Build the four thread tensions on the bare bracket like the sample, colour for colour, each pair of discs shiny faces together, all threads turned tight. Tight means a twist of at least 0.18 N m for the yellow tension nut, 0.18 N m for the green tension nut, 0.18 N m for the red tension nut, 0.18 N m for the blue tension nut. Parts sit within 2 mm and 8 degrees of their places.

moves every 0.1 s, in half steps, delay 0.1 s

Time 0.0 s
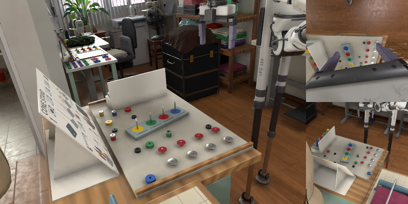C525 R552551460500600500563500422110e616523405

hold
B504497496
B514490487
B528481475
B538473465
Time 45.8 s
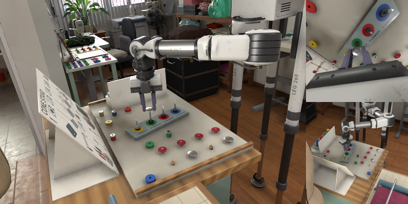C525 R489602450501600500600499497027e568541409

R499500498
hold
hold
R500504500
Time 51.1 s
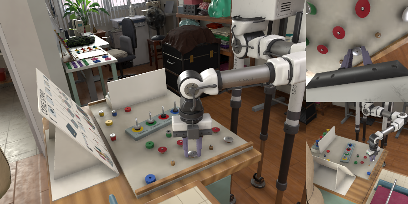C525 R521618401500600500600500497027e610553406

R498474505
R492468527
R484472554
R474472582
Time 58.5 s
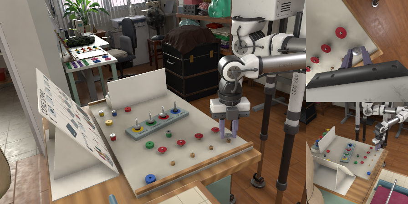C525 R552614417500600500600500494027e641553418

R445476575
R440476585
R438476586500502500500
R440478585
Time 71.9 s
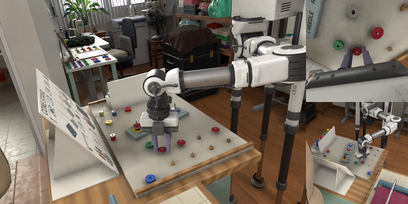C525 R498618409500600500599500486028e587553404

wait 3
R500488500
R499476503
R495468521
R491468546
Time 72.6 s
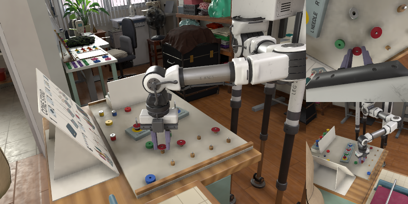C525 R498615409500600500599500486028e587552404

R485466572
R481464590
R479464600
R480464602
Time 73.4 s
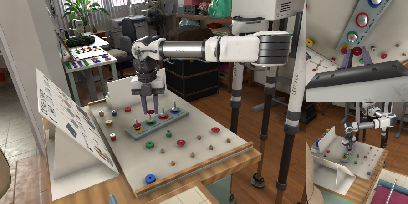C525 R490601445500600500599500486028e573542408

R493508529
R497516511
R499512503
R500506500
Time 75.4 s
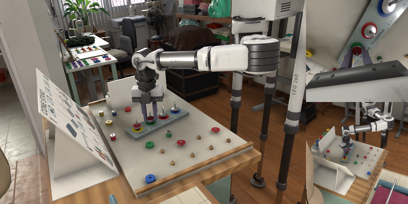C525 R489612450500600500599500485027e568547408

hold
hold
hold
hold
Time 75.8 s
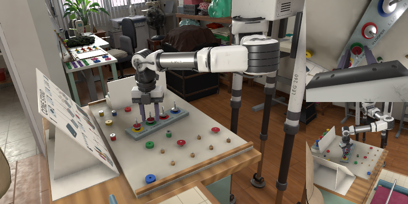C525 R489613450500600500599500485041e568547408

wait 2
R500486500
R501470497
R506452490
R516444480
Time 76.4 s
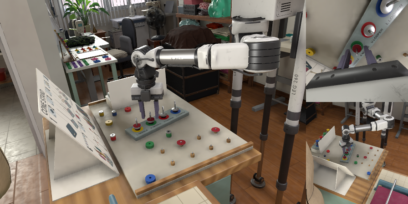C525 R489609450500600500599500485041e568546409

R532458458
R545486437
R554512423500498500500
R556524419
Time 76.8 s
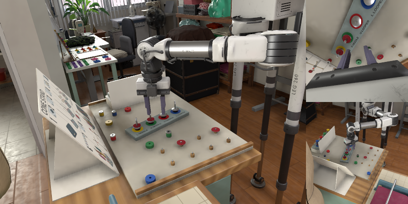C525 R497602440500600500599500485041e578542407

R556530419
R556532419
R552532428
R543530440
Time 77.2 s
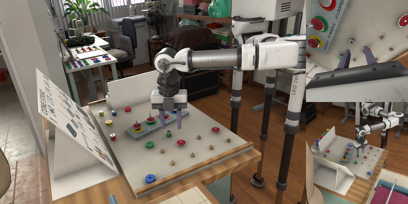C525 R509608423500600500599500486041e595546405

R526534461
R514536479
R505532493499498498500
R502524499
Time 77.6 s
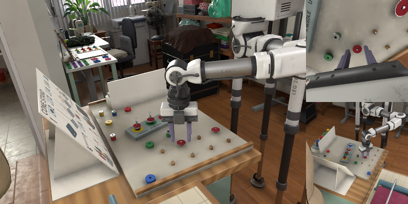C525 R514616416500600500599500486041e603550405

R498512501
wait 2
R500500500
R500500500500500500460
hold
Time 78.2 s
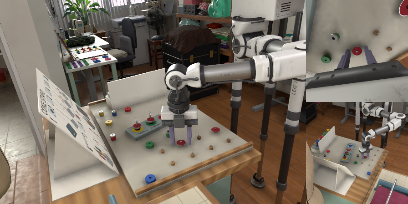C525 R514618416501600500599499486041e602551405

hold
hold
hold
hold
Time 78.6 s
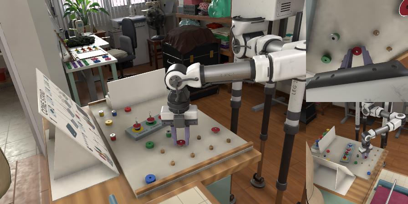C525 R514618416501600500599499486028e602551405

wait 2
R500488500
R499476503
R495468523
R487468548500502500500
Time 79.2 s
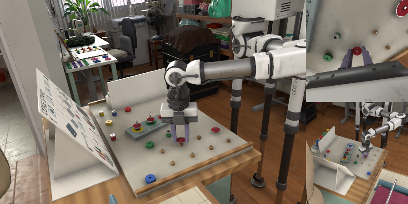C525 R514615416501600500599499487028e602550405

R479466575
R474466594500502500500e450486500
R472464604500504500500
R472466604
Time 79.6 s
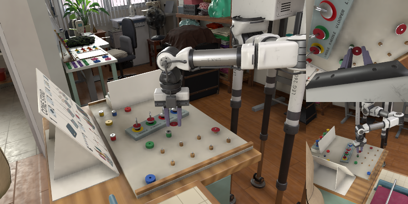C525 R509607433501600499599499485028e595546405

R472466599502502499500
R474470594503502501500
R480480580
R486492558500502500500
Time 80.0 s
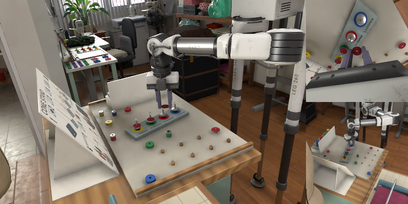C525 R503601453500600500599499483028e581541407

R492506532
R497516511
R498514501
hold
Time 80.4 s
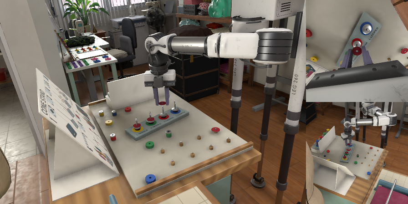C525 R501602459501600500598499483028e575541408

hold
hold
R500504500
R500508500
R500514500
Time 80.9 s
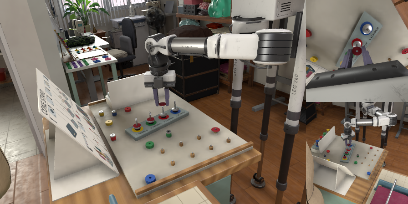C525 R501603459501600500598499483028e575541408

R500514500
R500510500
hold
hold
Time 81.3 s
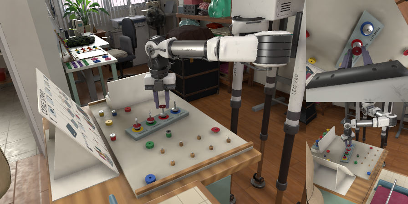C525 R501605459501600500598499483028e574542408

hold
R500514500
R500528500
R500532500
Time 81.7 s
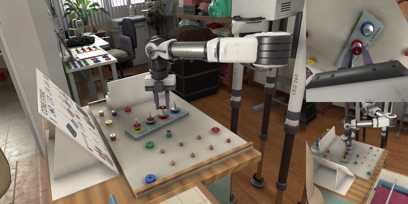C525 R501607459501600500598499483028e574543408

R500526500
R500518500
R500512500501500502513
hold
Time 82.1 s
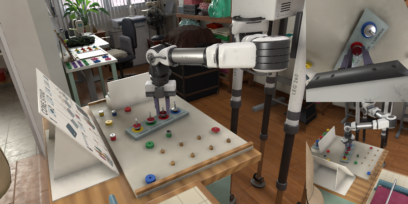C525 R501612459501600500598499482028e574545407

R500502500500500500500
hold
hold
hold
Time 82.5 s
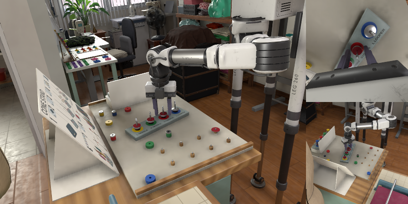C525 R501613459500600500598500482041e574546407

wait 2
R500482500
R504462498
R517446489
R533442477
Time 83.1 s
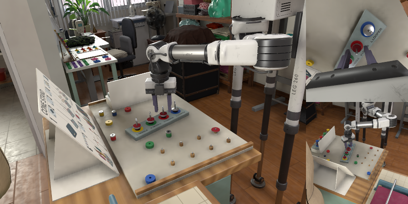C525 R502608459500600500598500482041e575544407

R559464461
R580494447500502500500
R592516438
R593524438
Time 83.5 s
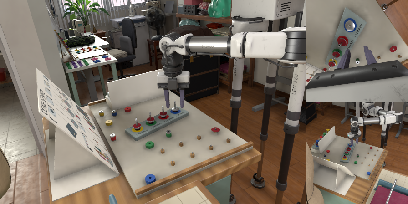C525 R516602450500600500598500482041e590541406

R593528438499502498500
R592530438
R588528440
R579528448
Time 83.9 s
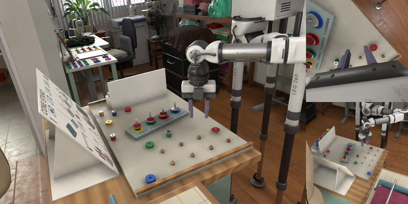C525 R537609436500600500598500481041e623548410

R555532463
R530538479
R513534491
R504528498500502500500
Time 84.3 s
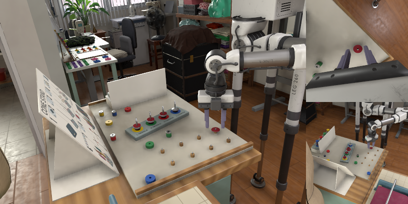C525 R546615431500600500598500481041e633551414

R500516500
hold
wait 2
R500500500500500500460
hold
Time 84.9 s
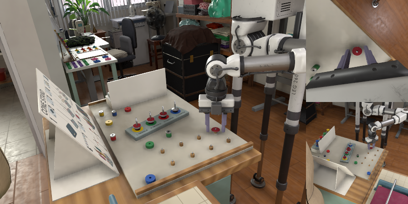C525 R546618431500600500598500480041e634553414

hold
hold
hold
hold
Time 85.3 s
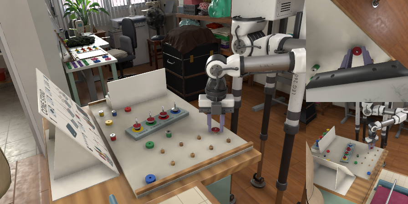C525 R546618431500600500598500480029e634553414

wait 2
R500488500
R499476503
R490472515
R475472530
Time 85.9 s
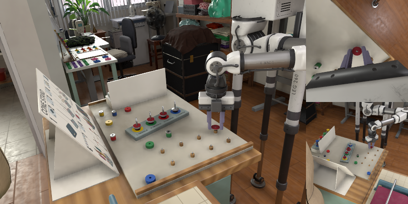C525 R546615431500600500598500480029e634552414

R457472551
R445472566
R438470575500498500500
R437470577
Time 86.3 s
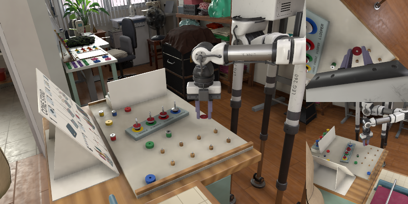C525 R536609442501600500598499480029e622547409

R437470577
R438472575
R442472573
R446476568
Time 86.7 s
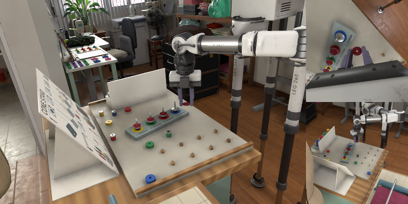C525 R523602458501600499598499481029e598541406

R456486554
R468498538
R484510520
R494516506
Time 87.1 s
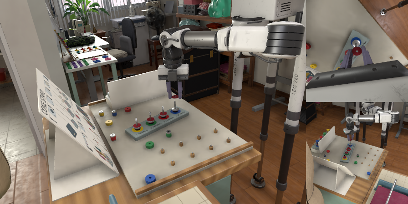C525 R514600468501600500598499481029e581538408

R500512500
R502506499
hold
hold
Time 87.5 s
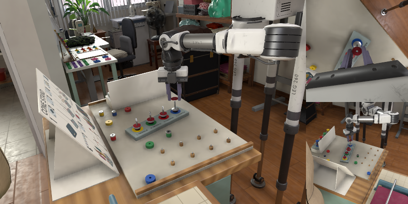C525 R514602468500600500598500481029e580539408

R500504500
R500508500
R500512500
R500514500
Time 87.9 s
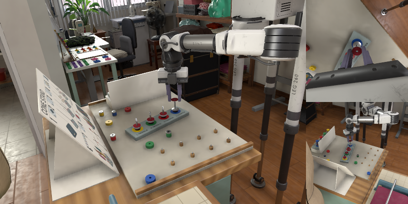C525 R514604468500600500598500481029e580539407

R500510500
hold
hold
hold
R500514500
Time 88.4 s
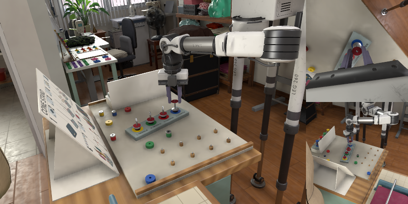C525 R514605468500600500598500481029e579540407

R500528500
R500530500
R500526500
R500518500
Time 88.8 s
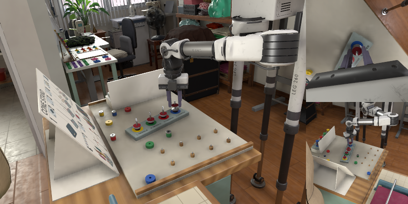C525 R514610468501600500598499481029e579542407

R500512500500500500513
hold
R500502500
hold
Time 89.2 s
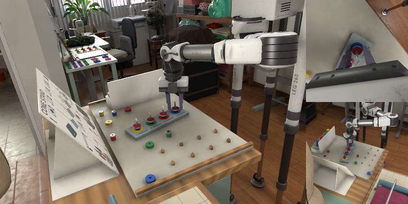C525 R514612468501600500598499481042e578543407

hold
hold
R500484500
R498464501
R483444502
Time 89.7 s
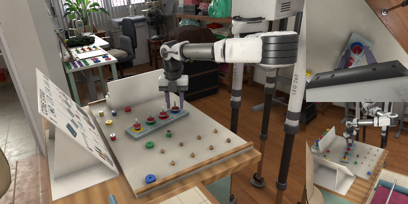C525 R514609468501600500598499481042e579541407

R463436507500500500489
R433452511
R407478517
R393498517
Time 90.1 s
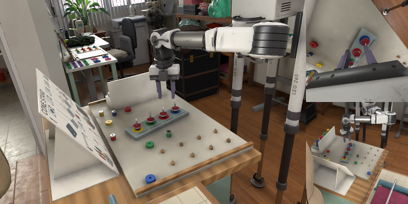C525 R504599470501600500598499481041e572537409

R390508519
R390512519
R390514519501498502500
R390514519
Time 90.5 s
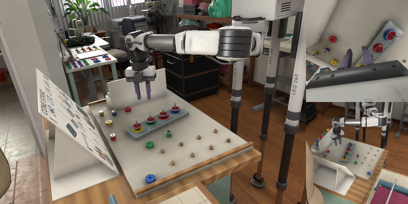C525 R481601473501600500598499481031e552538416

R390512519
R389512517
R389514517
R391514517
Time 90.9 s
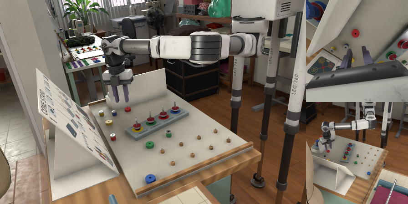C525 R457603477501600500598499482031e535542427

R396514518
R415518515
R439522509
R467526502
